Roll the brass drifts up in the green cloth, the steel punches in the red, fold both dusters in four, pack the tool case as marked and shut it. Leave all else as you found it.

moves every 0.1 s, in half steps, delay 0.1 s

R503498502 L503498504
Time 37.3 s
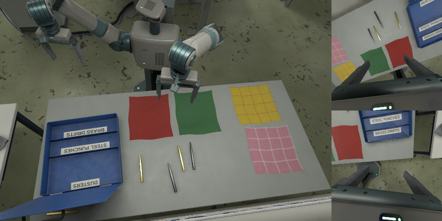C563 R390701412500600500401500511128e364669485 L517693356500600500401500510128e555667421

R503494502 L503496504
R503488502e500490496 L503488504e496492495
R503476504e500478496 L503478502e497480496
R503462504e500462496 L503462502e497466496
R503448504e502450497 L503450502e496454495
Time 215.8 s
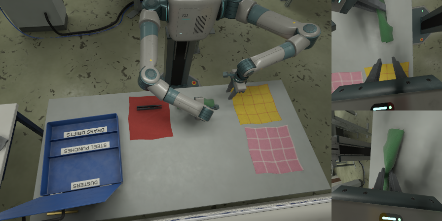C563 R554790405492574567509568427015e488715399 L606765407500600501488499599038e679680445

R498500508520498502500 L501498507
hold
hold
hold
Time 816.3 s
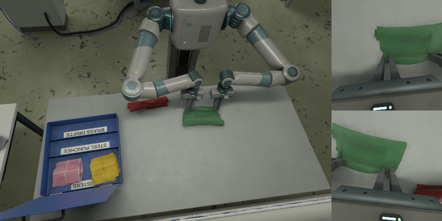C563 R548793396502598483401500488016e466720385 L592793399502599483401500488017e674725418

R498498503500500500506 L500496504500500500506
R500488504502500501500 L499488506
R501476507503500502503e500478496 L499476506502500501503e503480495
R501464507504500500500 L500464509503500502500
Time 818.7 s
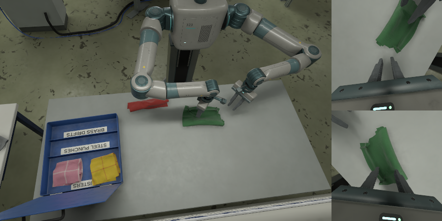C563 R564779383500600500451500413060e480704380 L611775391481597487438498579029e699708440

R528510479500454500503 L503492479491546516500
R528510479498454499500 L503492479491546516500
R528510479498454499504 L503492479491548516500
R528510479498454499500 L505492480491548516500
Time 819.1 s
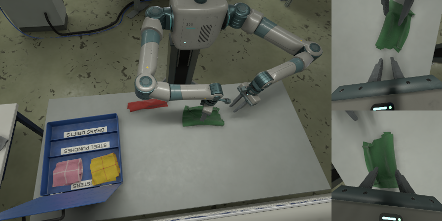C563 R568781379499600500474500403067e485705380 L612774388470595489459497591029e701709444

R526510478500454500500 L504492481491546516500
R524508481500460500500 L503492483492538514500
R517506486500468500500 L502494488493530512500
R511504492
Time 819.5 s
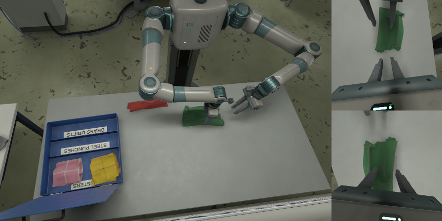C563 R573782376499600500497500400067e489706380 L613773384460592494482499598029e702710446

L499496497496510503500
hold
hold
hold
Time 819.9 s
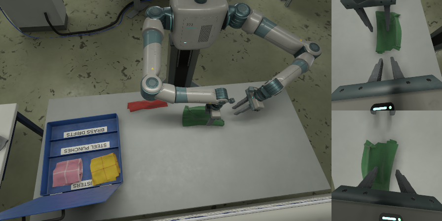C563 R574783375499600500503500400067e490706380 L613773384458591495488500599029e702711446

hold
hold
R496498503
R495498502
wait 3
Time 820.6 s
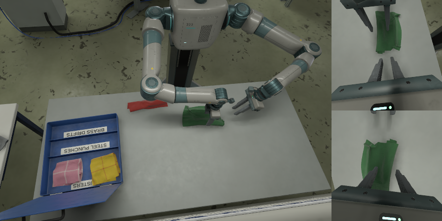C563 R573783375499600500503500400067e490706380 L613773384458591495488500599029e702711446

hold
R499500502
R497506501
R497510501
R497514501
R497514501
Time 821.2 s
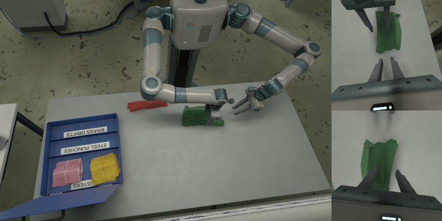C563 R573784375499600500503500400067e490707380 L613773384458591495488500599029e702711446

R497514501
R499514502
R499514502
R497516501
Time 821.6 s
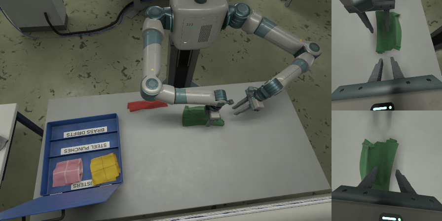C563 R574787374499600500503500400067e490709380 L613773384458591495488500599029e702711446

R497516501
R497516501
R498514499
R498514499
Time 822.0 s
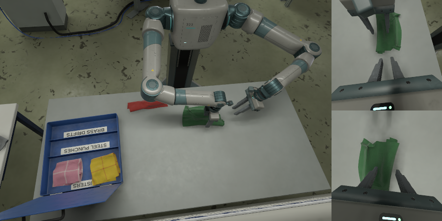C563 R573789374499600500503500400067e490711380 L613773384458591495488500599029e702711446

R498514499
R497514501
R497514501
R499514502
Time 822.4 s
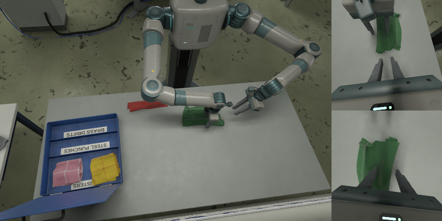C563 R573792374499600500503500400067e490712381 L613773384458591495488500599029e702711446

R499514502
R499514502
R497512501
hold
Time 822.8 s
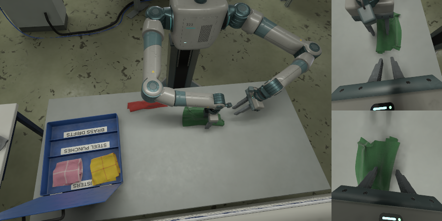C563 R574794374499600500503500400067e490714381 L613773384458591495488500599029e702711446

R497502501
hold
hold
R497498501500500500493
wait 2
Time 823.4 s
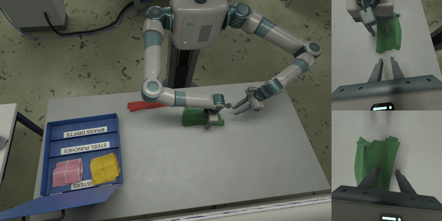C563 R574795374499600500503500400060e490714381 L613773384458591495488500599029e702711446

hold
R499498502498500499493
hold
R499498502498500499493
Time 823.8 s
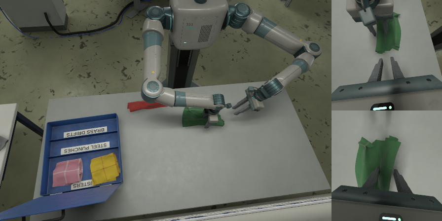C563 R574795374499600500503500400053e490714381 L613773384458591495488500599029e702711446

hold
hold
R496498503501500498493
hold
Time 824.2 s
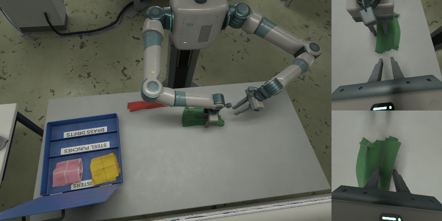C563 R574795374499600500503500400039e490714381 L613773384458591495488500599029e702711446

R496498503500500500494
hold
R499498502
hold
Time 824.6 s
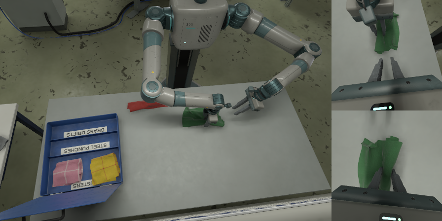C563 R573795374500600500503500400033e490714381 L613773384458591495488500599029e702711446

R499498502500500500493
hold
R497500501501500498493
R497500501
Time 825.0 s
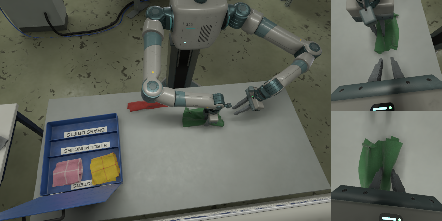C563 R574794374499600500503500400028e490714381 L613773384458591495488500599029e702710446

R497500501500500500493
R497500501500500500504
hold
hold
hold
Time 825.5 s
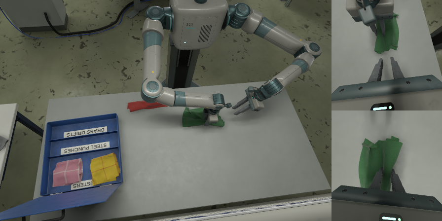C563 R574794374500600500503500400028e490714381 L613773384458591495488500599029e702711446

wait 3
R499498502
R499496502
R499492502
R497488501500498500500
R497482501
R498480499
R500472496
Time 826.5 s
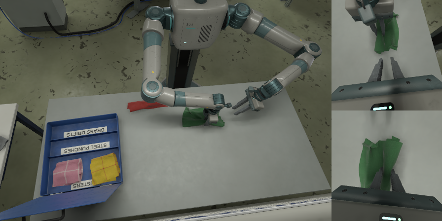C563 R573793374500600500504500400028e490713381 L613773384458591495488500599029e702711446

R499464493
R500458488
R501452487
R500452484e502468497
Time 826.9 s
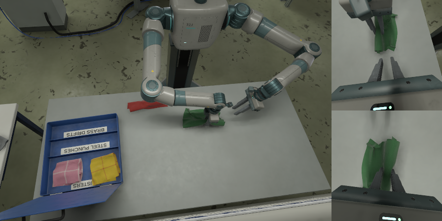C563 R574789372500600500504500400028e490710380 L613773384458591495488500599029e702710446

R501452482 Le499500497
R499454481
R500454479
R499456477
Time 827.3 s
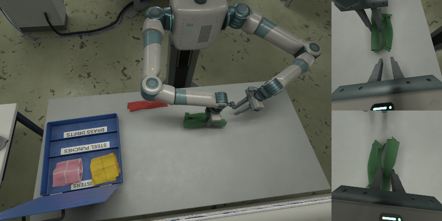C563 R574782369500600500504500400028e490705380 L613773384458591495488500599029e702710446

R499458472
R499460469
R500460468
R499460469
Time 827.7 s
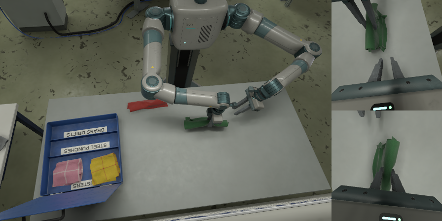C563 R574777365500600500504500400028e491702380 L613773384458591495488500599029e702710446

R500460468
R500460468
R500462468
R499466474
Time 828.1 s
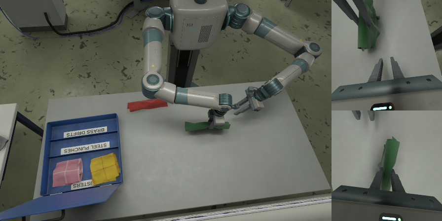C563 R575772360500600501504501400028e492700380 L613773384458591495488500599029e702710446

R499474481
R499482490
R498488495498500499500
hold
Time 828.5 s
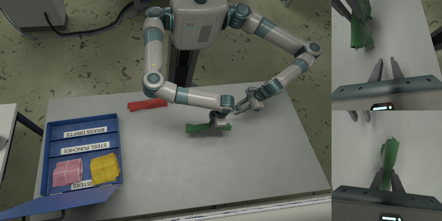C563 R575768356500600500504500400028e493698380 L613773384458591495488500599029e702710446

hold
hold
hold
hold
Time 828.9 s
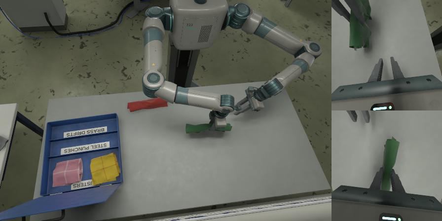C563 R575768356500600500504500400028e492698380 L613773384458591495488500599029e702710446

hold
hold
hold
hold
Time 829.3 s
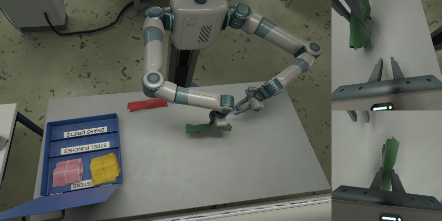C563 R575768356500600500504500400028e492698380 L613773384458591495488500599029e702710446

hold
hold
hold
hold
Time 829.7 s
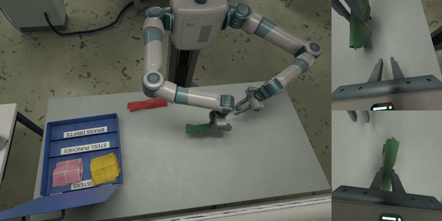C563 R575768356500600500504500400028e492698380 L613773384458591495488500599029e702710446

hold
R498496503
R496500507
R497506510
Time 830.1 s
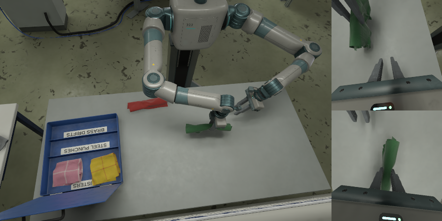C563 R575768356500600500504500400028e492698380 L613773384458591495488500599029e702710446

R496512516500498500500
R495518520
R495522525
R494524527500498500500
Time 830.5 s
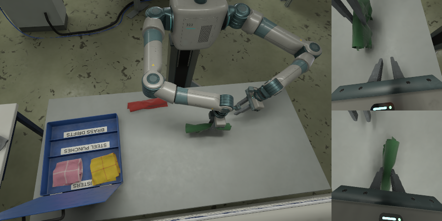C563 R575771358500600500504500400028e492700380 L613773384458591495488500599029e702710446

R496522528
R495522529
R496520532500498500500e500512500
R494518536e496506500
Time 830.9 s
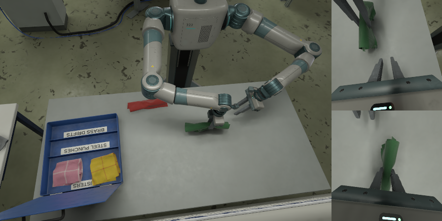C563 R574775362500600500505500400028e491703380 L613773384458591495488500599029e702710446

R496516537500496500500
R495514538
R495516538
R495516538
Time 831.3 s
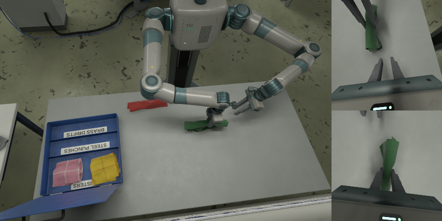C563 R574778367500600500507500400028e490703380 L613773384458591495488500599029e703711446

R496518537502498501500
R494518536
R495518534
R495518534500498500500
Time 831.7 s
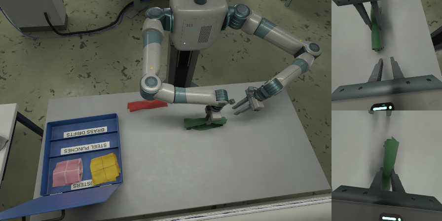C563 R573782372500600500508500400028e489706380 L613773384458591495488500599029e703711446

R497520535
R496520537
R494520536
R495518534500498500500
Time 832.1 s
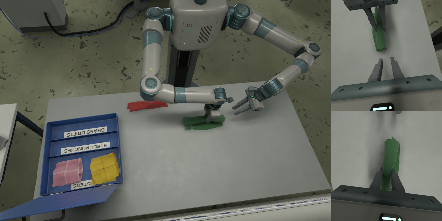C563 R573785377500600500508500400028e489708380 L613773384458591495488500599029e703711446

R494518531
R495516529
R496516528
R496514528
